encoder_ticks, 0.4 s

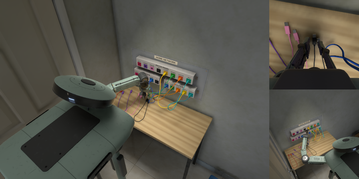R joints -64 90 85 97 -83 -86 -41, 787 146 58, 21 2 -98, 14 -99 0, 27. Torso joints 584. Base. Camera -167 -499 1123, 59 48 -65, 59 -81 -6
1321,3071,3014,3155,1108,1074,1580,27,584,0,0,2048

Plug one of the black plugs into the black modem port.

1363,3056,3029,3089,1131,1085,1588,22,584,0,0,2048
